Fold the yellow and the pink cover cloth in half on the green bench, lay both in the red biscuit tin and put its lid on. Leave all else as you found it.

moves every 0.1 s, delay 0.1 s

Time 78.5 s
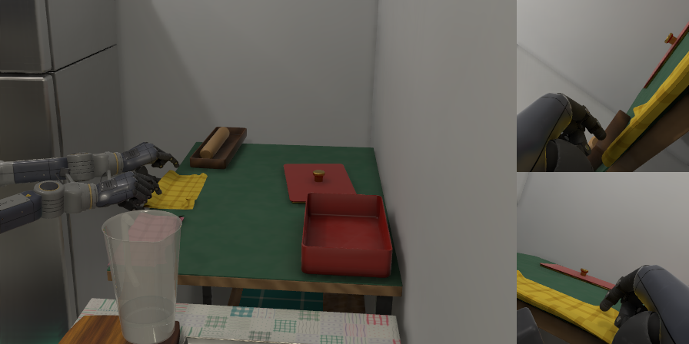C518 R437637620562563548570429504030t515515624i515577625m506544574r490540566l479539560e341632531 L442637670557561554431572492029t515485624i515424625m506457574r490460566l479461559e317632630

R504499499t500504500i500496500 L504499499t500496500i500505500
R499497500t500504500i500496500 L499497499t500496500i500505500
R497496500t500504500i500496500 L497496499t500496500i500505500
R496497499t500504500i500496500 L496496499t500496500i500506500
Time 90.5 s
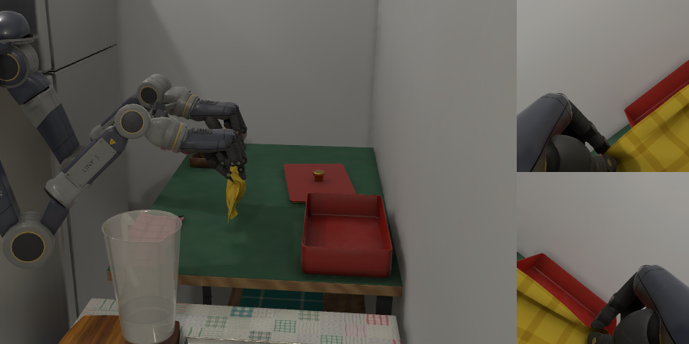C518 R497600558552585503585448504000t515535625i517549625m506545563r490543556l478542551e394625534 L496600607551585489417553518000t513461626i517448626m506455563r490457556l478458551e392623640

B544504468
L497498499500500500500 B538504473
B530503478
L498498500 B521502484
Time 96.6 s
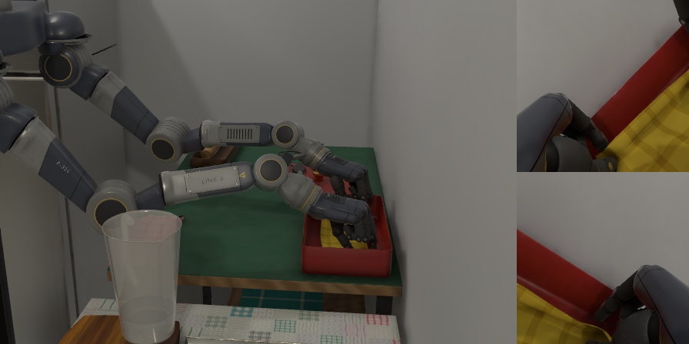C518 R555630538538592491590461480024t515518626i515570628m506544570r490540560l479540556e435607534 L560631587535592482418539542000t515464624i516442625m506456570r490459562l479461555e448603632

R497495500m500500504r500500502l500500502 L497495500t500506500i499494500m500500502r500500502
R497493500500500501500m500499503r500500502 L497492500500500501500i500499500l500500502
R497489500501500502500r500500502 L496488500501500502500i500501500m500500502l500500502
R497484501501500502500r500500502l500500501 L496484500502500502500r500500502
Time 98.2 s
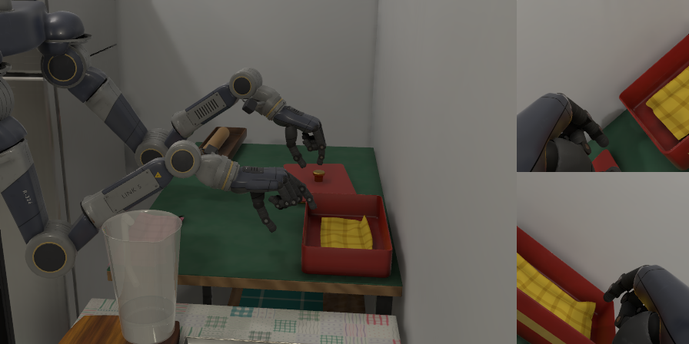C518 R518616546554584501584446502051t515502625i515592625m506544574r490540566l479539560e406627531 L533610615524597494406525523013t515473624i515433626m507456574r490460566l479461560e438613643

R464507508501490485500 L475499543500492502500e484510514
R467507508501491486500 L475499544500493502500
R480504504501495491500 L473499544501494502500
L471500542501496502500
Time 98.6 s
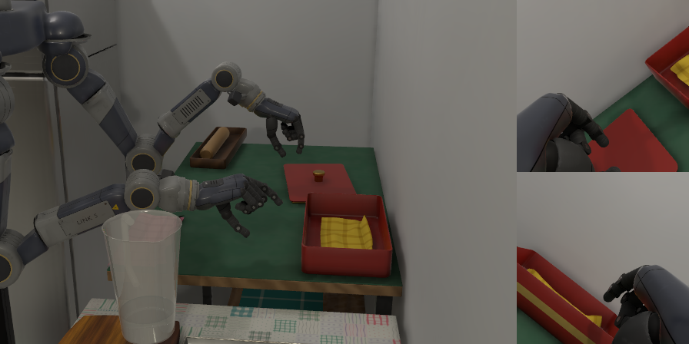C518 R503618550570571510570429511051t515502625i515592625m506544574r490540566l479539560e381632530 L521609635523597497403523511013t515473624i515433626m507456574r490460566l479461560e430618648

L470501541500498502500
L468501541500500503500
L466501540501500503500
L466502540501500503500
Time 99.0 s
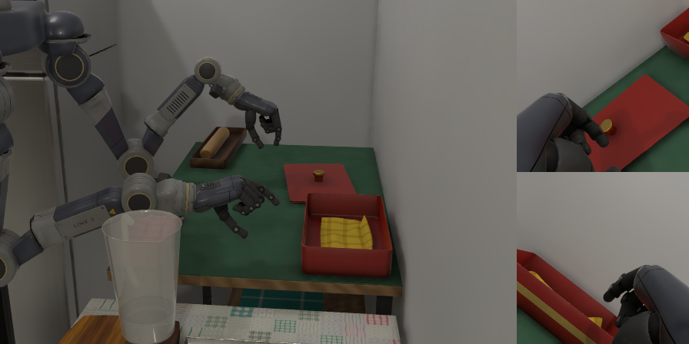C518 R503618550571570511569428511051t515502625i515592625m506544574r490540566l479539560e379632530 L507610653520598498402520509013t515473624i515433626m507456574r490460566l479461560e423622652

L466504539500500503500
L466505538500500503500
L465506538500501503500
L464506538501501503500
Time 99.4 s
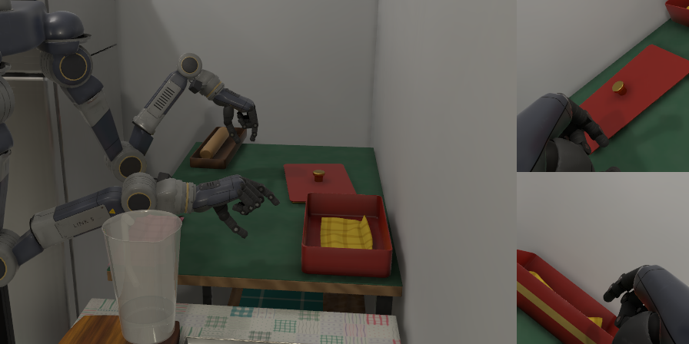C518 R503618550571570511569428511051t515502625i515592625m506544574r490540566l479539560e379632530 L492612670516599498402517509013t515473624i515433626m507456574r490460566l479461560e416625655

L464507537501501503500
L464509536500501503500
L464510535500501503500
L466509532501501503500
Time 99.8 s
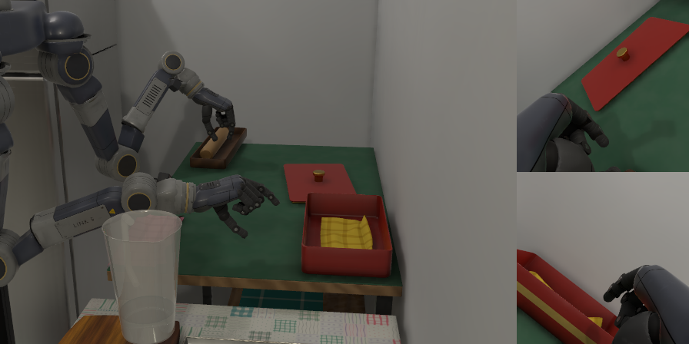C518 R503618550571570511569428511051t515502625i515592625m506544574r490540566l479539560e379632530 L476616687513599498401513511013t515473624i515433626m507456574r490460566l479461560e410626658

L479504520
L493501506500500501500
hold
hold
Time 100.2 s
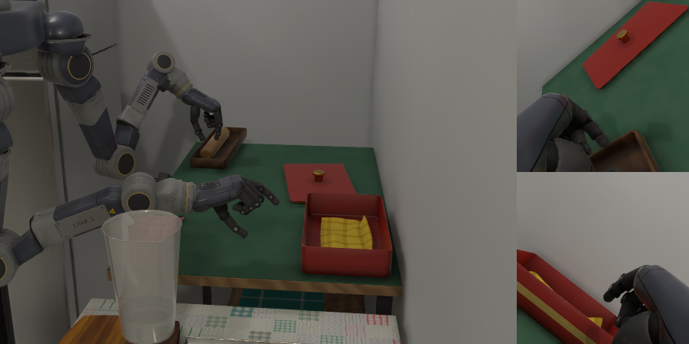C518 R503618550571570511569428511051t515502625i515592625m506544574r490540566l479539560e379632530 L468618694510599499401510511013t515473624i515433626m507456574r490460566l479461560e408626660

L499498499
hold
L499507499
L499521498500502501500
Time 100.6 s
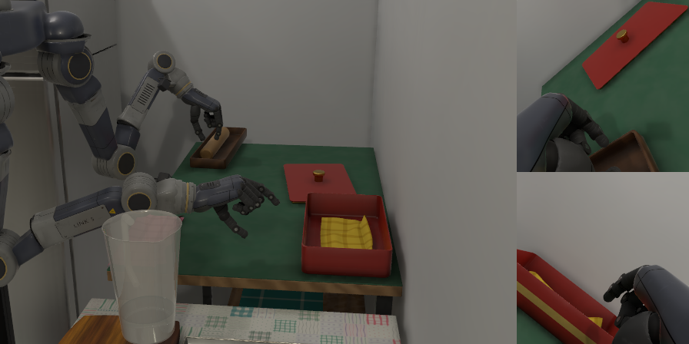C518 R503618550571570511569428511051t515502625i515592625m506544574r490540566l479539560e379632530 L468618694510599499401510511013t515473624i515433626m507456574r490460566l479461560e408626660

L499529497500503501500
L499530498
L498524497
L498515494
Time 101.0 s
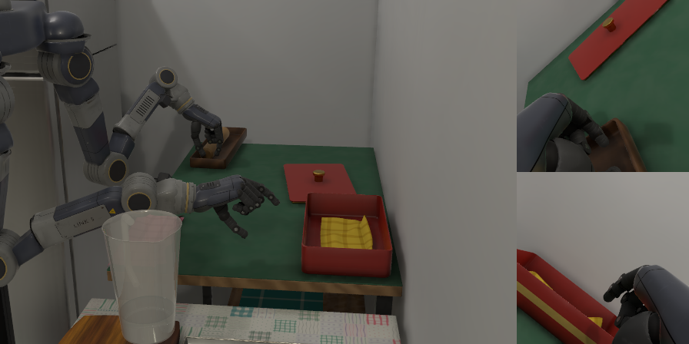C518 R503618550571570511569428511051t515502625i515592625m506544574r490540566l479539560e379632530 L468631693509600498401509514013t515473624i515433626m507456574r490460566l479461560e403629654

L498508491
L497503489
L497499485
L497499479
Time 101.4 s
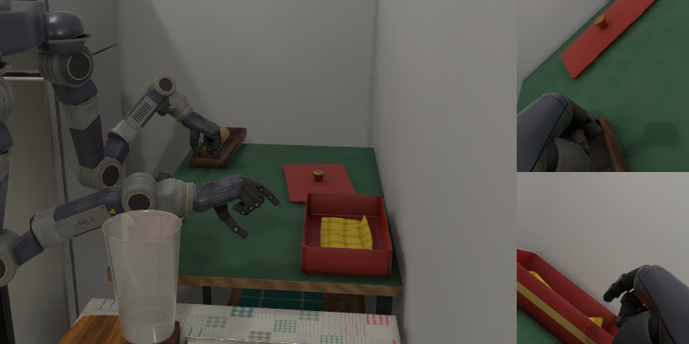C518 R503618550571570511569428511051t515502625i515592625m506544574r490540566l479539560e379632530 L467634689509600499401509514013t514473624i515433626m507456574r490460566l479461560e400630649

L496499473
L495499468500499500500
L494499466
L494499465t502500501
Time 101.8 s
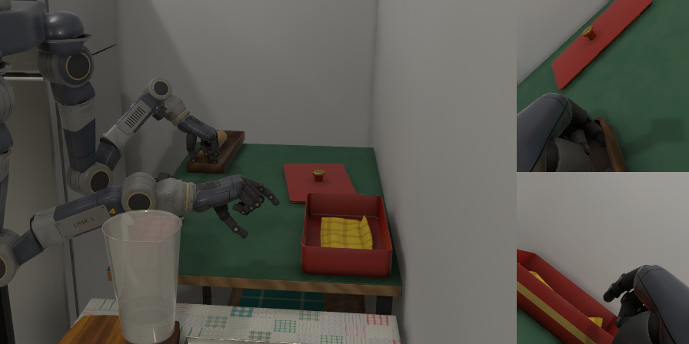C518 R503618550571570511569428511051t515502625i515592625m506544574r490540566l479539560e379632530 L466634677509600499401509513013t514473624i515433626m507456574r490460566l479461560e395632643

L495499466500499500500
L495499466t503499501
L495499466t503499500
L494499467500499500500
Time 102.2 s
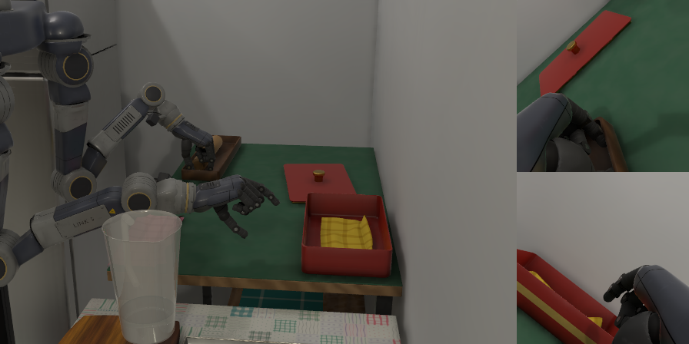C518 R503618550571570511569428511051t515502625i515592625m506544574r490540566l479539560e379632530 L464634662509600499401509512013t514473625i515433626m507456574r490460566l479461560e387632635

L495499474
L497498484
L499495495t502500499
L500492503
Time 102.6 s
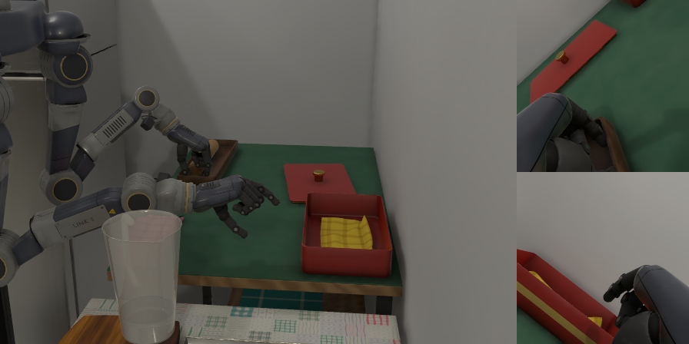C518 R503618549571570511569428511051t515502625i515592625m506544574r490540566l479539560e379632530 L463633653509600499401509511013t515472625i515433626m507456574r490460566l479461560e380632630

L500487505
L499481503t500501500
L499476501t498501501
L499473500
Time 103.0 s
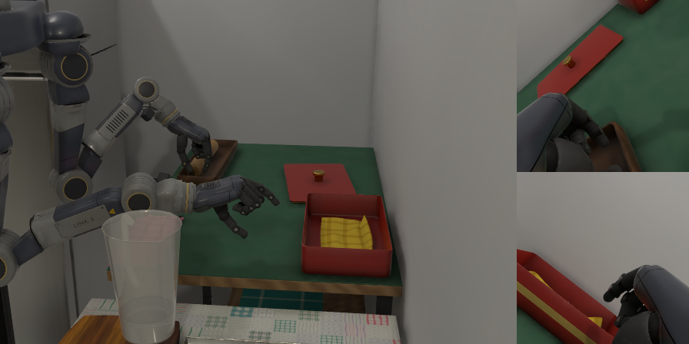C518 R503618550571570511569428511051t515502625i515592625m506544574r490540566l479539560e379632530 L463627654509600499401509511013t517473624i515433626m507456574r490460566l479461560e385632634

L499478500t499500500
L499489500
hold
hold
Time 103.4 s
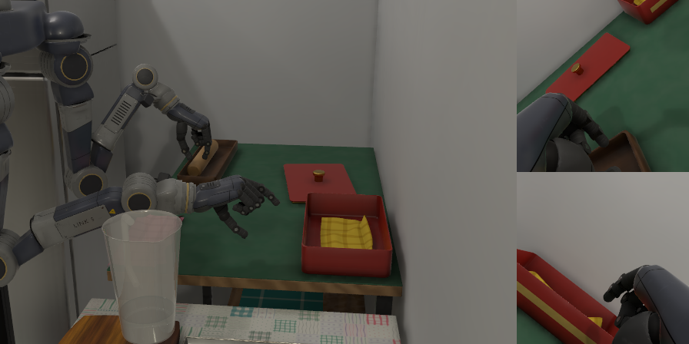C518 R503618550571570511569428511051t515502625i515592625m506544574r490540566l479539560e379632530 L463619654509600499401509511013t515473624i515433626m507456574r490460566l479461560e393632640

L493500518
L486500535
L483501541
L485504540500501500500
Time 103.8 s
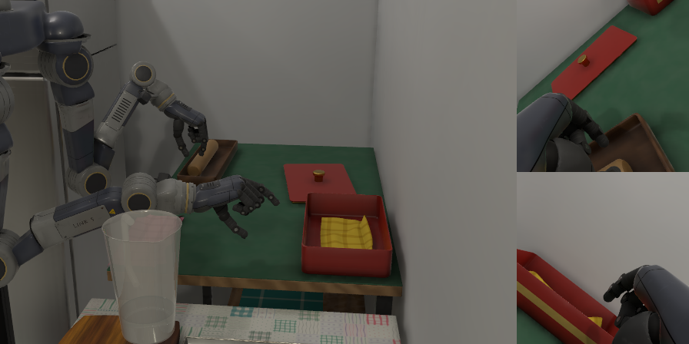C518 R503618550571570511569428511051t515502625i515592625m506544574r490540566l479539560e379632530 L459620664509600499401509511013t515473624i515433626m507456574r490460566l479461560e394632641

L488510533
L492516524
L496513512
L499506503
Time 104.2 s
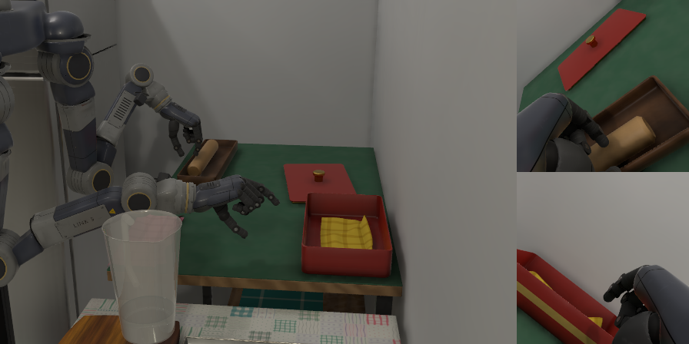C518 R503618550571570511569428511051t515502625i515592625m506544574r490540566l479539560e379632530 L455625677509600499401509512013t515473624i515433626m507456574r490460566l479461560e395632643

L500503499
L501502499
L506501498
L511501498
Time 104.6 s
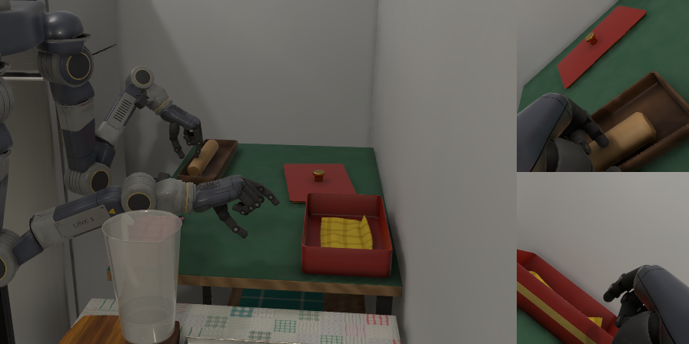C518 R503618550571570511569428511051t515502625i515592625m506544574r490540566l479539560e379632530 L456626677509600499401509512013t515473624i515434625m507456574r490460566l479461560e394632642

L513501498500500500500
L512501497
L509501498
L506500499e499500504
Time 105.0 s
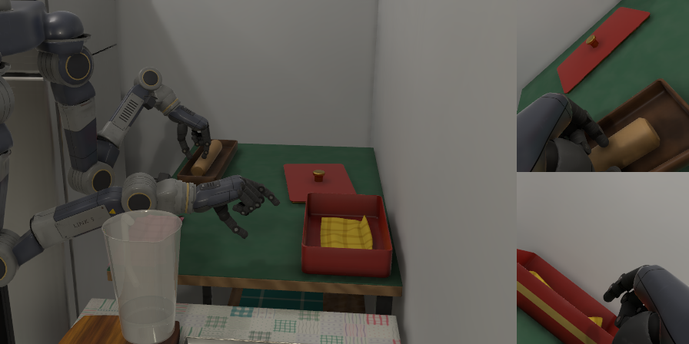C518 R503618550571570511569428511051t515502625i515592625m506544574r490540566l479539560e379632530 L461626676509600499401509512013t515473624i515434625m507456574r490460566l479461560e396632643

hold
hold
hold
L500499499
L500498499
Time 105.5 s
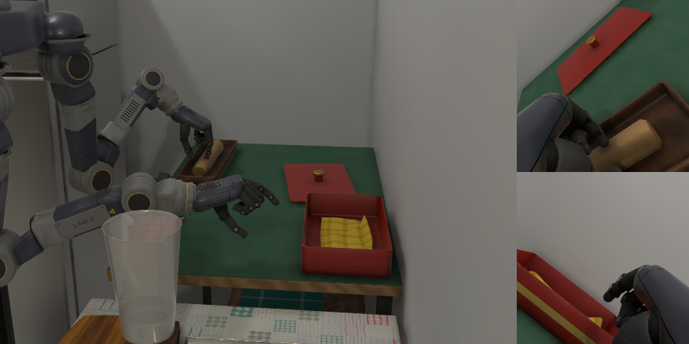C518 R503618550571570511569428511051t515502625i515592625m506544574r490540566l479539560e379632530 L462626676509600499401509512013t515473624i515434625m507456574r490460566l479461560e396632645

hold
L499498500
hold
L499498500
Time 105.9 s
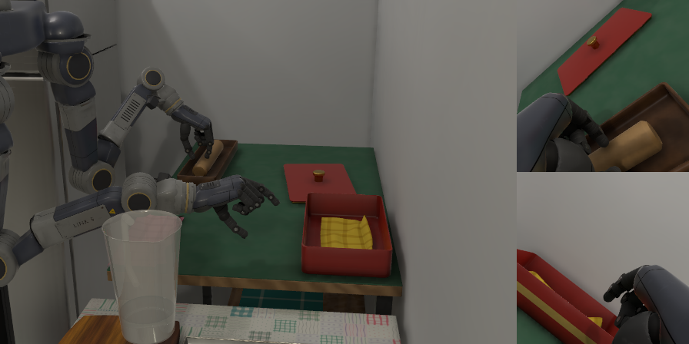C518 R503618550571570511569428511051t515502625i515592625m506544574r490540566l479539560e379632530 L463626676509600499401509512013t515473624i515434625m507456574r490460566l479461560e396632645

L499497500
L500495499
L501492499
L503484499
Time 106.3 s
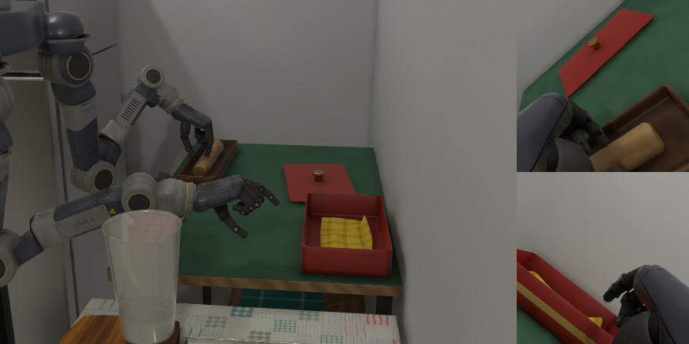C518 R503618550571570511569428511051t515502625i515592625m506544574r490540566l479539560e379632530 L463624676509600499401509512013t515473624i515434625m507456574r490460566l479461560e397631646

L505477499
L506474499
L506475498
L503484498
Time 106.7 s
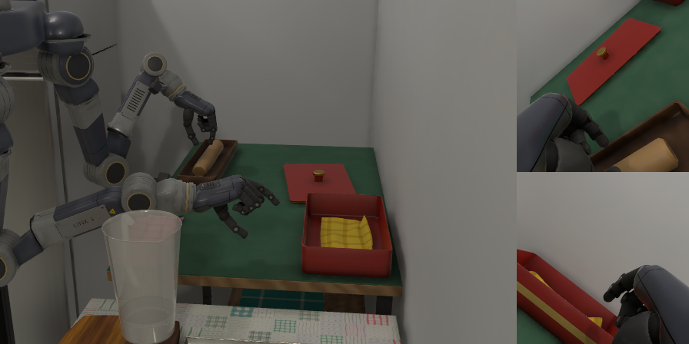C518 R503618550571570511569428511051t515502625i515592625m506544574r490540566l479539560e379632530 L466615676509600499401509512013t515473624i515434625m507456574r490460566l479461560e403629653

L500494499
hold
hold
L519500494499501495500t500504500i500496500
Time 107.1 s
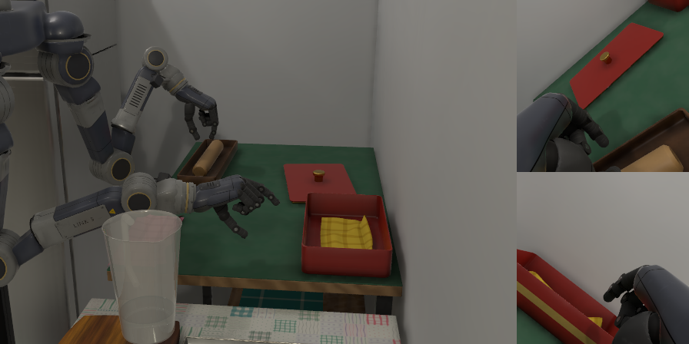C518 R503618550571570511569428511051t515502625i515592625m506544574r490540566l479539560e379632530 L466612676509600499401509512013t515473624i515434625m507456574r490460566l479461560e406628656

L539501488498502490500t500513500i500487500
L545501483498503488500t500520500i500480500
L543501480499503488500t500521500i500479500
L541502477498502487500
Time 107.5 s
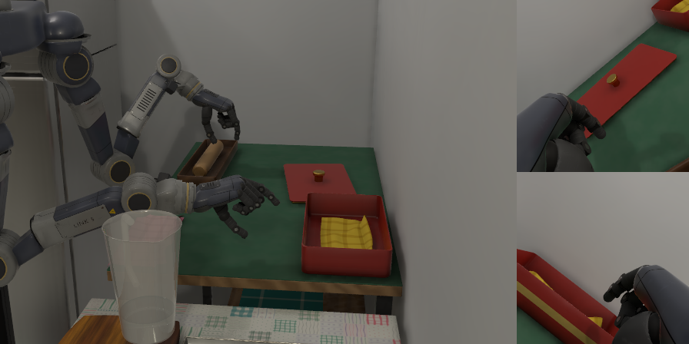C518 R503618550571570511569429511051t515502625i515592625m506544574r490540566l479539560e379632530 L483613671523597496404523515036t515488624i515418626m507456574r490460566l479461560e407628653

L540502474498502486500
L536502469498503486500
L530503464497503486500
L521504458497503485500
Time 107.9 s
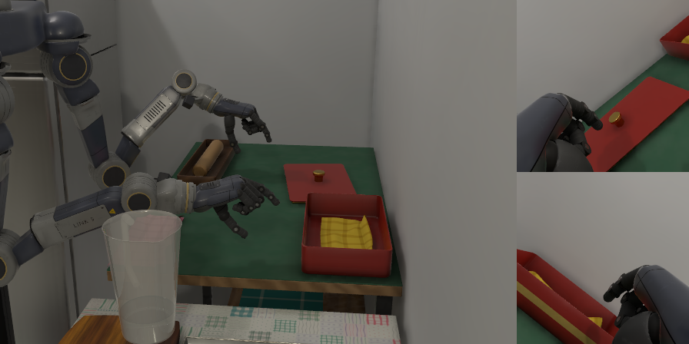C518 R503618550571570511569428511051t515502625i515592625m506544574r490540566l479539560e379632530 L501613658540591492411541518051t515498624i515408626m507456574r490460566l479461560e406629648

L512505453497503486500
L507504451497503487500
L504504451497503489500
L502504450498502491500
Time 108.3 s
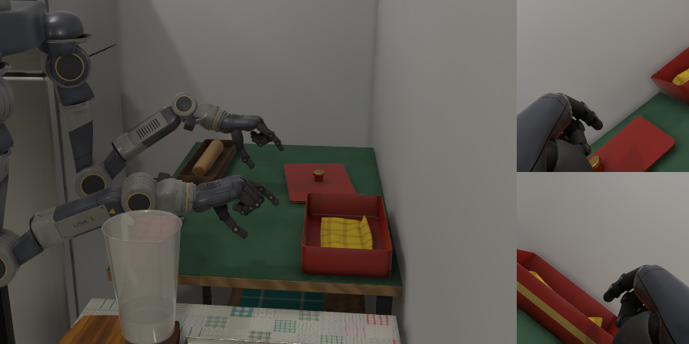C518 R503618550571570511569428511051t515502625i515592625m506544574r490540566l479539560e379632530 L508615638557581486421559520051t515498624i515408626m507456574r490460566l479461560e397632641

L500503450498502492500
L498503451498502493500
L497504451498502493500
L496504450498502494500
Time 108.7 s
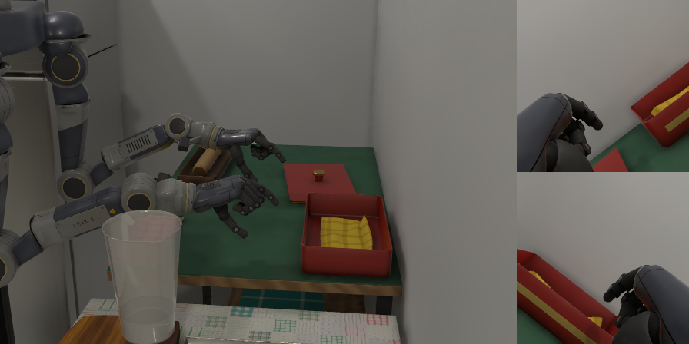C518 R503618549571570511569428511051t515502625i515592625m506544574r490540566l479539560e379632530 L508617616565574482429567520051t515498624i515408626m507456574r490460566l479461560e389632637

L496504454498501495500
L497501472
L498500491
L499499500
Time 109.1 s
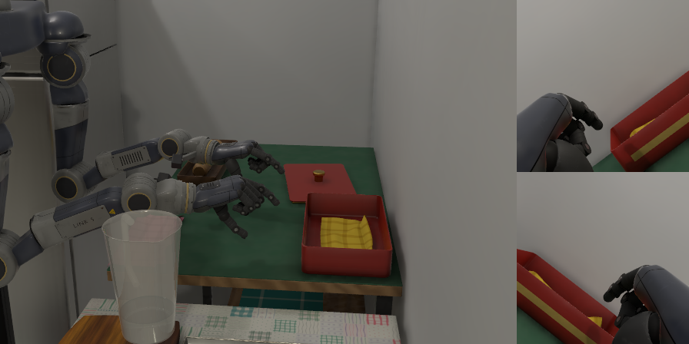C518 R503618549571570511569428511051t515502625i515592625m506544574r490540566l479539560e379632530 L508618600569569480433572520051t515498624i515408626m507456574r490460566l479461560e387632637

hold
hold
hold
B497500500
B489498500
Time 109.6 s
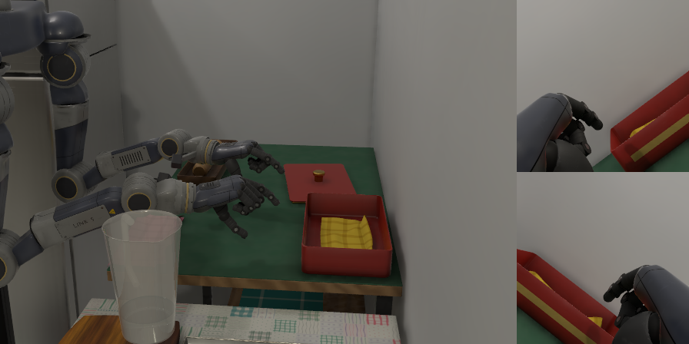C518 R503618549571570511569428511051t515502625i515592625m506544574r490540566l479539560e379632530 L508618600569570479433572520051t515498624i515408626m507456574r490460566l479461560e387632637

B478497500
B467495500
B457494500
B449493501
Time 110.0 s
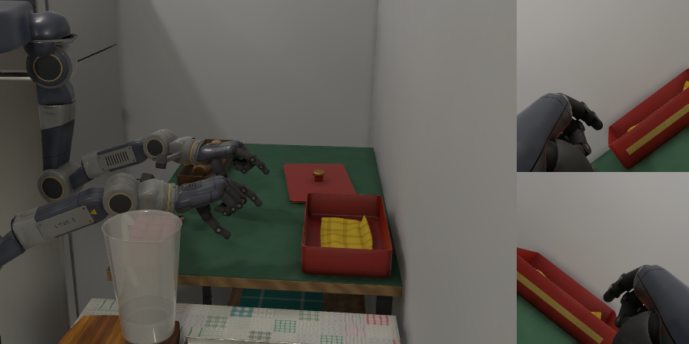C518 R492618549571570511569429511051t515502625i515592625m506544574r490540566l479539560e370632530 L496618600569570479433572520051t515498624i515408626m507456574r490460566l479461560e378632637

B443492501
B439491500
B437491500
B437491500
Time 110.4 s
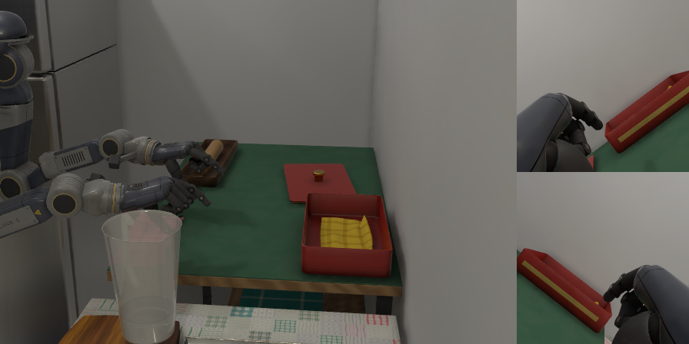C518 R466618548571570511569428511051t515502625i515592625m506544574r490540566l479539560e345632529 L470618598569570479433572519051t515498624i515408626m507456574r490460566l479461560e353632636

B439491500
B444492500
B450493501
B458494501
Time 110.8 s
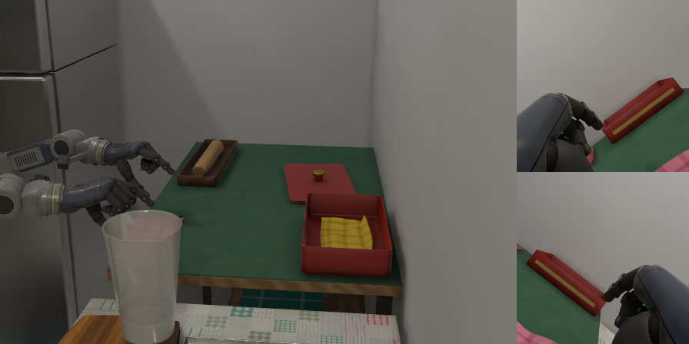C518 R439618546571570511569428511051t515502625i515592625m506544574r490540566l479539560e318632527 L443618597569569480433572519051t515498624i515408626m507456574r490460566l479461560e326632634

B468495500
B478497500
B489499500
hold
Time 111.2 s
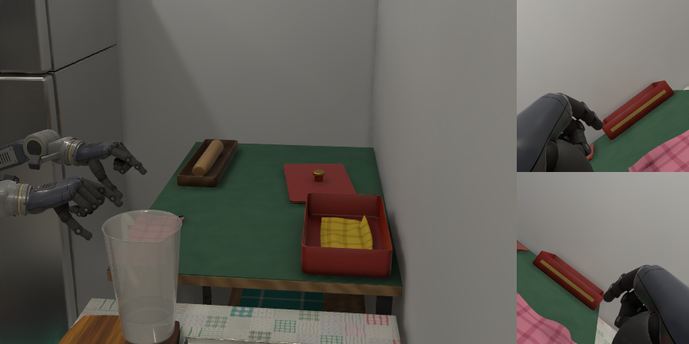C518 R426618546571570511569428511051t515502625i515592625m506544574r490540566l479539560e303632526 L430618596569569480433572519051t515498624i515408626m507456574r490460566l479461560e311632633

hold
hold
hold
hold
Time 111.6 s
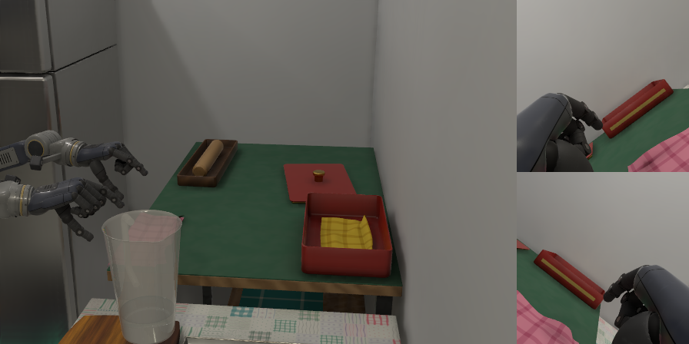C518 R427619546571570511569429511051t515502625i515592625m506544574r490540566l479539560e302632526 L431618597569570480433572519051t515498624i515408626m507456574r490460566l479461560e310632634

hold
hold
R494510499t500501500i500498500 L495511501t500498500i500501500
R489521498t500504500i500495500 L491522502t500494500i500504500
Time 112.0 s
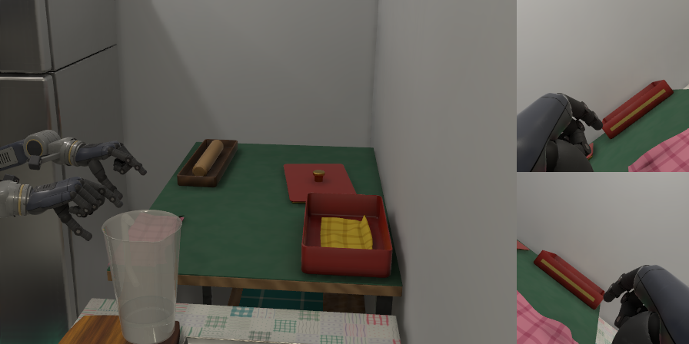C518 R426619546571570511569428511051t515502625i515592625m506544574r490540566l479539560e302632526 L430618597569569480433572519051t515498624i515408626m507456574r490460566l479461560e310632634

R490527499 L492528502
R495529499t500504500i500495500 L496529501t500495500i500504500
R500528499t500504500i500495500 L500527501t500495500i500504500
R503524500t500504500i500495500 L502522500t500495500i500504500
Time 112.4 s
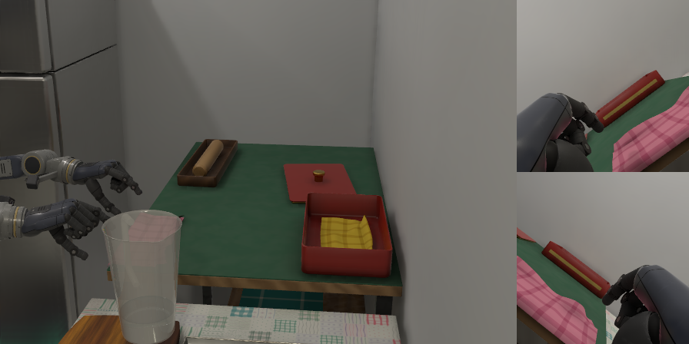C518 R423631545571570511569428511044t515506625i515586625m506544574r490540566l479539560e295632527 L428631597569570480433572519043t515492624i515413626m507456574r490460566l479461560e303632633

R506517500i500495500 L506516499t500496500i500504500
R509511501t500503500i500495500 L509511497t500496500i500504500
R513506501t500503500i500495500 L512506497t500497500i500504500
R515503501t500503500i500495500 L514503497t500497500i500505500
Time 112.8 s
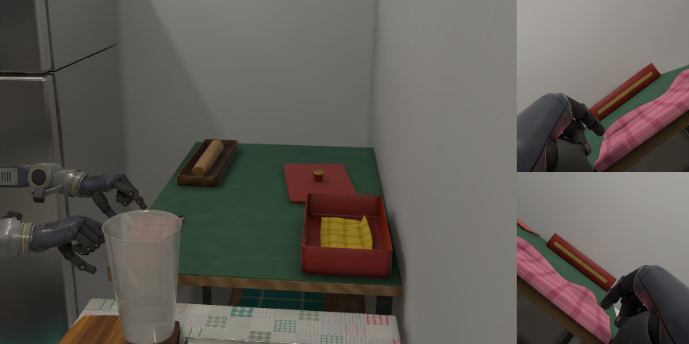C518 R427638546571570511569428511037t515510625i515580625m506544574r490540566l479539560e296632527 L431638596569569480433572519035t515487624i515418626m507456574r490460566l479461560e304632633

R514502500t500504500i500495500 L515501497t500497500i500505500
R512501500t500504500i500495500 L512501498t500497500i500505500
R506498499t500504500i500495500 L505498500t500496500i500505500
R499496499t500504500i500495500 L499496501t500496500i500505500
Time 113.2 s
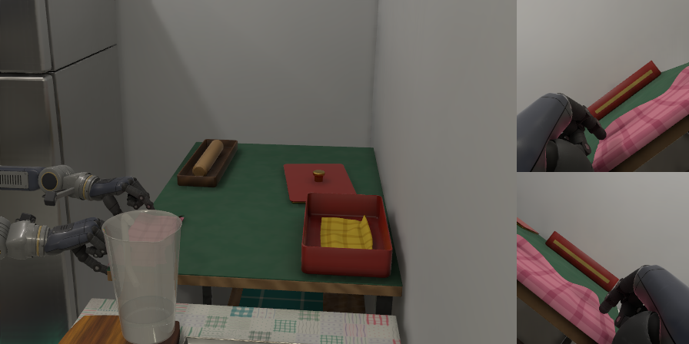C518 R433639546571570511569428511029t515514625i515574625m506544574r490540566l479539560e302632526 L438639596569570480433572519029t515484624i515424626m507456574r490460566l479461560e311632634

R497494499t500505500i500495500 L497496501t500496500i500506500
R497495500t500505500i500495500 L497496501t500496500i500506500
R497495500t500505500i500495500 L497496501t500496500i500506500
R497495500t500505500i500495500 L497496501t500496500i500506500
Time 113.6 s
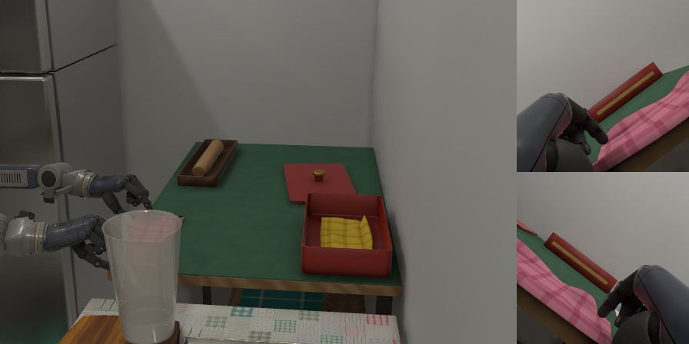C518 R432637545571570511569428511021t515520625i515568625m507544574r490540566l479539560e302632526 L437637596569569480433572519021t515479624i515431626m507456574r490460566l479461560e311632633

R497496500t500505500i500495500 L498496500t500496500i500506500
R498497500t500505500i500494500 L498497500t500496500i500506500
R499497499t500505500i500494500 L499497500t500496500i501506500
R500497499t500505500i501494500 L500497501t500495500i501506500
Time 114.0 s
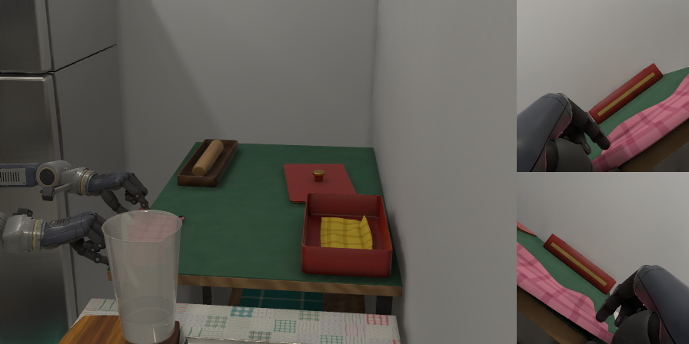C518 R432636545571570511569428511012t515525625i515562626m507544574r490540566l479539560e302632527 L436636596569570480433572519012t515474624i515438626m507456574r490460566l479461560e310632633

Rt500506500i501494500 Lt500495500i501506500
Rt500506500i501494500 Lt499495500i500506500
Rt500500499i501494500 L499500500t499495500i500506500
R498500499t500499499i501494499 L498501501t500495500i501507499
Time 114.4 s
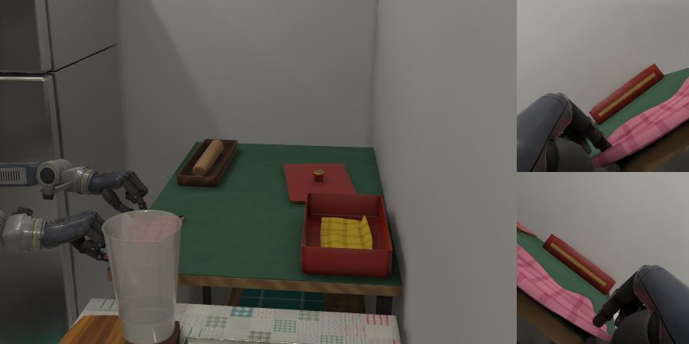C518 R432635545571570511569429511004t515530625i516555626m506544574r490540566l479539560e302632527 L436635596569569480433572519003t515469624i516445626m507456574r490460566l479461560e311632633

R498501499i501494498 L498502501t500495500i501507498
R498501500t500503500i500498499 Lt500495500
Rt500507499i500496499m500500499r500500499l500500499 Lt500495500
Rt501511498i501493498m500500497r500500497l500500497 L499498500t500498499i500501500
